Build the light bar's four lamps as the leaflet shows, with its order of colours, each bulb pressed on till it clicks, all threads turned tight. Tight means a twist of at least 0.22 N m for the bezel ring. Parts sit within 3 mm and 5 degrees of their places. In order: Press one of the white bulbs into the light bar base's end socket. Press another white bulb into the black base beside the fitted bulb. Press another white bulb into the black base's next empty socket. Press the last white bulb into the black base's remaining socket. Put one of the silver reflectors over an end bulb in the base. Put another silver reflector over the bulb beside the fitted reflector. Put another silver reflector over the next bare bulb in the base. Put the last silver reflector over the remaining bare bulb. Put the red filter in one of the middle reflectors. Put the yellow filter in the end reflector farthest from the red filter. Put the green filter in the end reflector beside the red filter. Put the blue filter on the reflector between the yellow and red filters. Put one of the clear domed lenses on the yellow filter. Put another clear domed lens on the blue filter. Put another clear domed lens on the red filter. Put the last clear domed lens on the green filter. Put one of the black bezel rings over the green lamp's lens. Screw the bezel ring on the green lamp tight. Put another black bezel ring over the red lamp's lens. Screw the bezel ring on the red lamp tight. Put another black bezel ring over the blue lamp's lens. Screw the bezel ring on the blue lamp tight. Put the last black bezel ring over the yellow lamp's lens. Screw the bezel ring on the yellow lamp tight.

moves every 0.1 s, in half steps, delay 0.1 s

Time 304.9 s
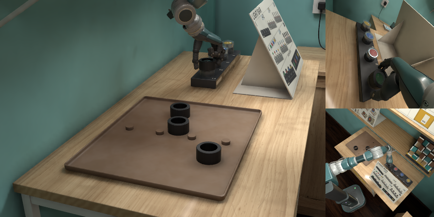C523 R535607598500600500585500552072t515503624i524590625m506590625r490540565l478539558e574504570

R502498499500424500500l501500501
R503476497505432496500l501500501
R505450496510468493500
R507452506514492492500
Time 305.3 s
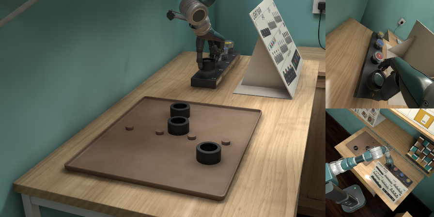C523 R535602598502600503559496581072t515503624i524590625m506590625r490540566l479539560e579497571

R513476516513500490500
R513498516
R508510508504500498500
R496510511502498499500
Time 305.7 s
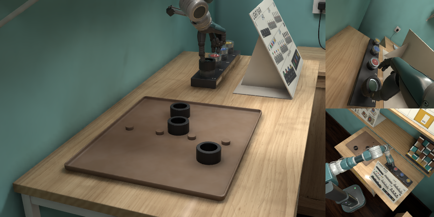C523 R537600601506599509558489580073t515502624i524590625m506590625r490540566l479539560e578496570

R485508520502494499500
R483508531502492499500
R491508539502490499500t503503501
R504508540501490497500
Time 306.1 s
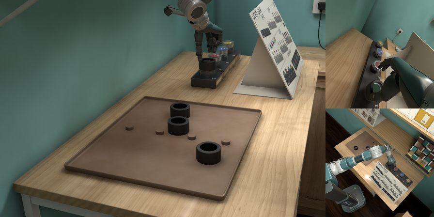C523 R534600606506599510554489584076t514498624i524590625m506590625r490540566l479539560e577497570

R519506538502492499500t503507501
R530506529502492499500t500509501
R538506518504490498500t497510501
R543504503503490497500t492509501
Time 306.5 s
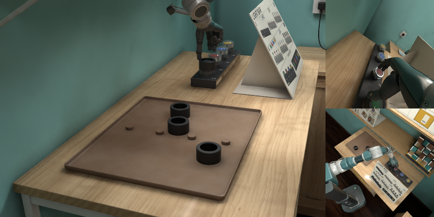C523 R537601613505599510549489586071t524504625i524590625m506590625r490540566l479539560e580495571

R544502490501490497500t489505500
R536502478501488497500t489499499
R526502469502488499500t492495499
R512502462500490500500t494492499
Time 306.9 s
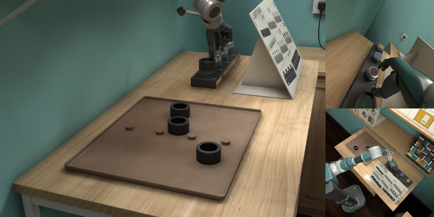C523 R545601611505599511543488590062t513513624i524590625m506590625r490540566l479539560e582490571

R502502460500490500500t496490499
R490502461500490500500t500489500
R479502461500492500500t503489500
R469502470500492500500t505490500
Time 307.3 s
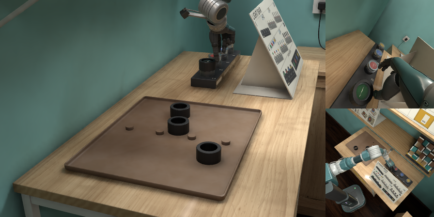C523 R544601604505599511536488592070t507505624i524590625m506590625r490540566l479539560e582489570

R461502480500492500500t508493500
R457500492500492500500t509496500
R459500505501492502500t509500501
R464500518501492502500t508502501
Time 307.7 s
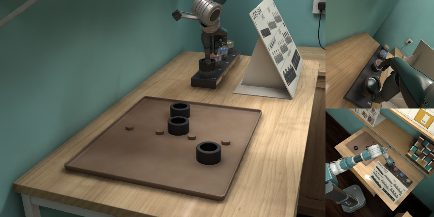C523 R536602601504599511530488595079t513496623i524590625m506590625r490540566l479539560e579492569

R471500528500492500500t506505501
R482498534500490500500t504507501
R492498536501490502500t502509501
R507498536503492501500t499509501
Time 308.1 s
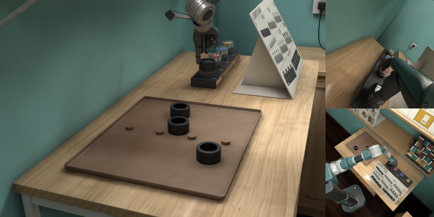C523 R531602608503599511524488596077t520498624i524590625m506590625r490540566l479539560e579494569

R517500534502492499500t497509500e508504508
R529500527500490500500t495507500
R536500517500490500500t492505500
R541498504500490500500t490501500
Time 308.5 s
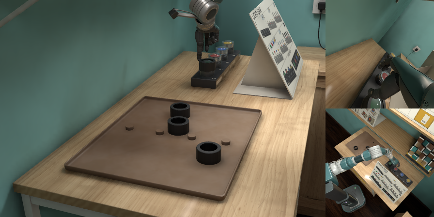C523 R534602615502599512518488598065t523509624i524590625m506590625r490540566l479539560e581492571

R542500491500490500500t489497500
R536500478500490500500t491494500
R525502467500490500500t493492499
R513502459500490500500t496490499
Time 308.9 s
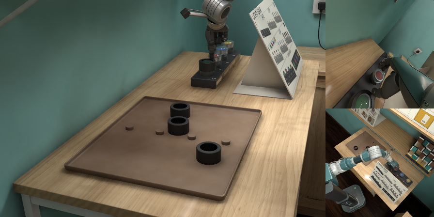C523 R542602612501599512511488599064t511511624i524590625m506590625r490540566l479539560e584488570

R502502455500490500500t499489499
R492502456500490500500t503489500
R481502460500490500500t505490500
R469502468498492501500t508493500
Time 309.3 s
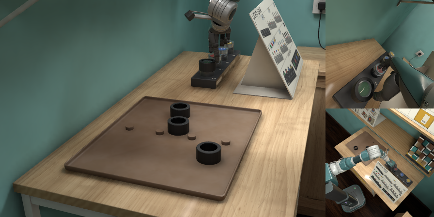C523 R541602605500599513504487599075t507500623i524590625m506590625r490540566l479539560e584487570

R461502476498492501500t510497500
R458502488500492500500t510501501
R460500502502492499500t509503501
R463500516500492500500t506505501
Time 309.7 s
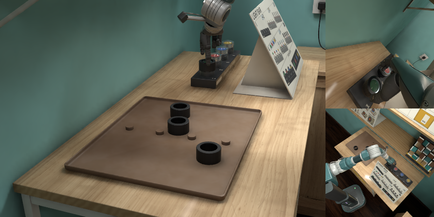C523 R532602602500599512498488599079t516496624i524590625m506590625r490540566l479539560e582489569

R471500523501490502500t503507501
R481498532501490502500t501508501
R494498535500492500500t499509501
R505500537500492500500t497509501
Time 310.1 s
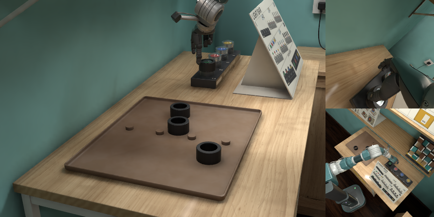C523 R527602608499599512491488599075t521500624i524590625m506590625r490540566l479539560e581491570

R517500534502490499500t495507500
R528500525502490499500t493505500
R537500515500490500500t491502500
R540500502501490502500t490498499
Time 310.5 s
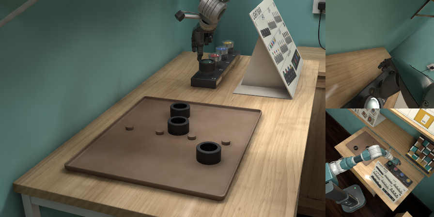C523 R531602615498599512485488598064t519511625i524590625m506590625r490540566l479539560e583489570

R540500491500490500500t492494499
R533500477500490500500t494492499
R527500466500490500500t496489499
R515500459498490501500t499488500
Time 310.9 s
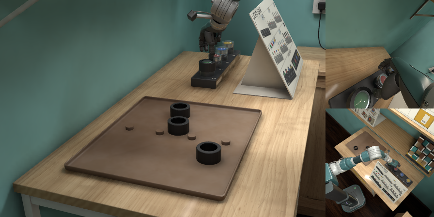C523 R538602612497599513479487597065t510509624i524590625m506590625r490540566l479539560e587486571

R504500455498490501500t502489500
R491502454498490501500t504491500
R481502456500492500500t506494500
R470504465500492500500t508497500
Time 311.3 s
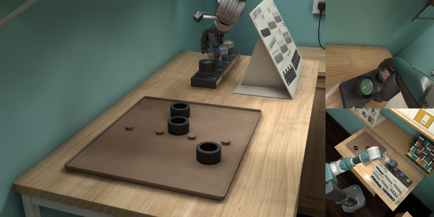C523 R537602604496599512472488595077t508498623i524590625m506590625r490540566l479539560e588485571

R462502473500492500500t509500501
R469490485500492500500t510503501
R485476496500492500500t509505501
R507484491490490498500t506507501
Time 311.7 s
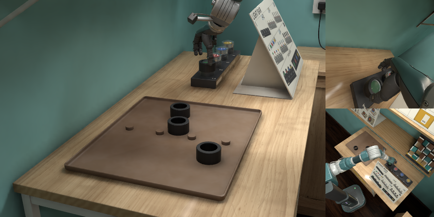C523 R531600601496599511466488593077t518498624i524590625m506590625r490540566l479539560e587485570

R524504479477490492500t500505500
R522510480480494494500t497503500
Rt496501500
hold
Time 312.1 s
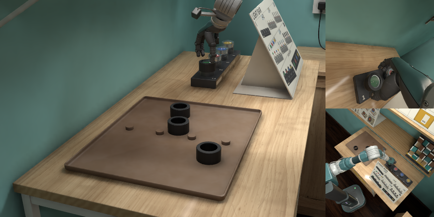C523 R535601598500600500461500592072t516503624i524590625m506590625r490540566l479539560e589482570

hold
R505504496
R507510495
R506520493
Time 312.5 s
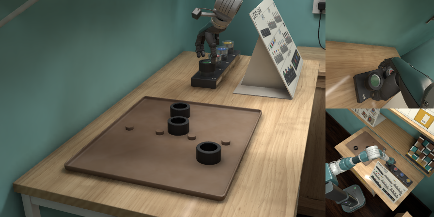C523 R535602598500600500461500592072t515503624i524590625m506590625r490540566l479539560e589483570

R503524497
R501524497
R501518497
R501508497
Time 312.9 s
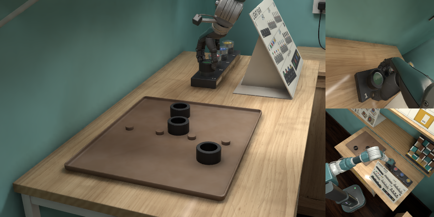C523 R535607598500600500461500592072t515503624i524590625m506590625r490540566l479539560e587487571

hold
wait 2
Rt500506500i500494500m500495500
hold
Ri500494500m500495500
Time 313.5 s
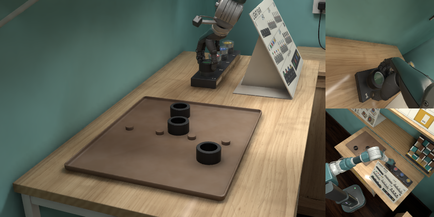C523 R535607598500600500461500592066t515506624i524587625m506588625r490540566l479539560e587487572

Rt500505500i500494500m500495500
Rt500505500i500495500m500495500
Rt500505500i500495500m500495500
Rt500499500i499500500m500495500
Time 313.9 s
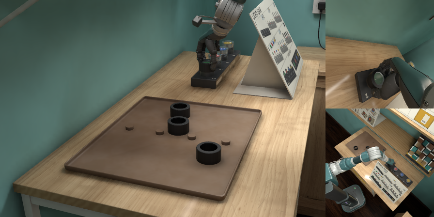C523 R535607598500600500461500592055t515511624i524581625m506581625r490540566l479539560e587487572

Rt500499500m500495500
Rt500503500i500498500m500499500
Rt500509500i500496500m500498500r500500498l500500498
Rt500512499i500494500m500496499r500500497
Rl501500497
R501500497500508500500i499493499m500494498r500500497
R500500500500522500500m500494499r500500497l501501498
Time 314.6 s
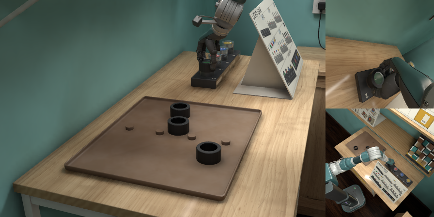C523 R535607598500600500462500592052t515513624i524580626m506579625r490540563l479539557e587487571

R501500502500532500500t501510499l500500498
R503500501500534500500r500500497l500500498
R503500501500542500500
R503500501500556500500t503512499i500496500m500496499r500501497l500501498
